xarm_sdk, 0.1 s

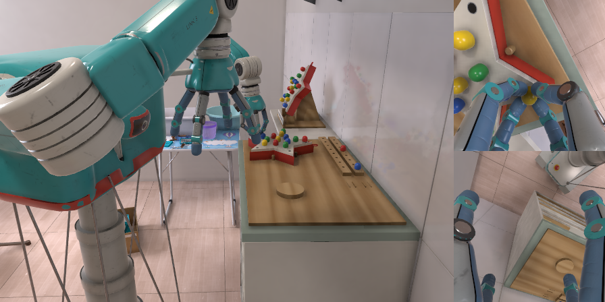R 393 -145 247, 0 0 -100, 1 100 0, 126, tips 0 -73 123, 72 0 123, 0 72 123, -72 0 123. L 317 431 61, 13 -3 -99, -86 -51 -10, 12, tips 0 12 122, 12 0 123, 0 -14 122, -13 0 122. Base. Camera 603 -685 436, -31 88 -36, 95 32 -2
right.set_servo_cartesian([393.2, -145.0, 247.1, 180.0, 0.0, 179.5])
right.set_gripper_position(850)
right.move_thumb(0.0, -72.6, 123.2)
right.move_index(72.4, 0.0, 123.3)
right.move_middle(0.0, 72.4, 123.3)
right.move_ring(-72.4, 0.0, 123.3)
left.set_servo_cartesian([317.0, 431.4, 61.5, -174.3, -5.5, -60.0])
left.set_gripper_position(81)
left.move_thumb(0.0, 11.8, 122.3)
left.move_index(12.1, 0.0, 122.7)
left.move_middle(0.0, -13.6, 122.4)
left.move_ring(-13.4, 0.0, 122.0)
base.move(0.0, 0.0, 0.0)

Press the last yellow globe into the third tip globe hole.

right.set_servo_cartesian([393.4, -144.8, 247.0, 180.0, -0.1, 179.5])
left.set_servo_cartesian([317.6, 431.4, 59.3, -174.4, -5.5, -60.0])
left.set_gripper_position(0)
left.move_thumb(0.0, 1.8, 117.3)
left.move_index(-1.9, 0.0, 114.7)
left.move_middle(0.0, 0.4, 114.4)
left.move_ring(0.6, 0.0, 115.0)
base.move(0.1, 0.1, 0.0)
